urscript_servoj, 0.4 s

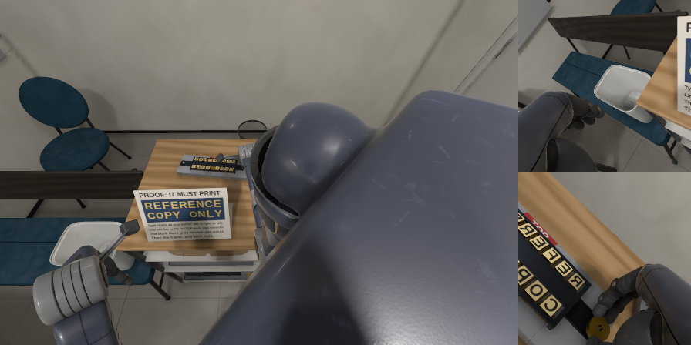R joints 37 10 12 78 -6 -51 7, 387 -536 39, 0 0 -100, 59 -81 0, 20, tips 16 29 124, 23 64 125, 7 65 125, -10 42 56, -22 42 51. L joints -34 17 -6 108 -21 -95 33, 429 4 230, 0 0 -100, -100 0 0, 96, tips 15 12 123, 21 -106 124, 4 -106 125, -13 -107 122, -28 -104 102. Torso joints 720. Base. Head -62 54. Camera 67 -66 771, 27 -52 -81, -88 -47 0
servoj([0.6488, 0.1742, 0.2054, 1.3545, -0.1057, -0.8829, 0.1234]) # right
rq_move(201) # right
set_thumb([0.016, 0.029, 0.124]) # right
set_index([0.023, 0.064, 0.125]) # right
set_middle([0.007, 0.065, 0.125]) # right
set_ring([-0.010, 0.042, 0.056]) # right
set_little([-0.022, 0.042, 0.051]) # right
servoj([-0.5899, 0.2986, -0.1107, 1.8911, -0.3704, -1.6644, 0.5691]) # left
rq_move(0) # left
set_thumb([0.015, 0.012, 0.123]) # left
set_index([0.021, -0.106, 0.124]) # left
set_middle([0.004, -0.106, 0.125]) # left
set_ring([-0.013, -0.107, 0.122]) # left
set_little([-0.028, -0.104, 0.102]) # left
set_torso([0.720])
set_base([0.000, 0.000, 0.0000])
set_head([-1.0833, 0.9431])

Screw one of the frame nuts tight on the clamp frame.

servoj([0.4417, 0.2929, 0.2395, 1.2220, -0.6434, -1.1794, 1.1220]) # right
rq_move(241) # right
set_thumb([0.015, 0.039, 0.122]) # right
set_index([0.023, 0.059, 0.124]) # right
set_middle([0.006, 0.060, 0.124]) # right
set_ring([-0.011, 0.044, 0.055]) # right
set_little([-0.021, 0.041, 0.051]) # right
servoj([-0.5901, 0.2988, -0.1107, 1.8925, -0.3703, -1.6655, 0.5689]) # left
set_base([0.000, 0.000, 0.0002])
set_head([-1.0812, 0.9423])
